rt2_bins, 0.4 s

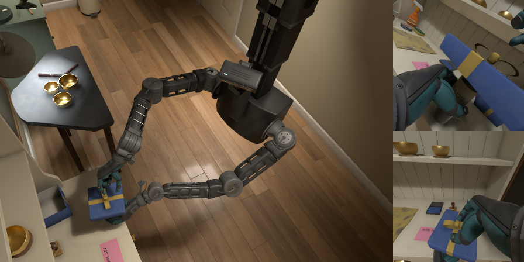R 772 -84 251, 26 44 -86, 87 -50 1, 21, tips 15 21 124, 15 72 126, 6 43 74, -10 40 66. L 806 -91 88, 55 -76 -34, -81 -59 0, 52, tips 15 -12 124, 21 -78 125, 4 -80 125, -13 -79 122. Base. Camera 925 429 1379, -45 -36 -82, -72 69 9

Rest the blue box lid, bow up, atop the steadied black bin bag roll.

0 78 142 154 128 128 128 198 128 128 128 128 128 128 128 128 128 128 128 128 109 154 128 128 128 128 51 128 135 128 128 119 128 128 120 128 128 120 128 128 128 128
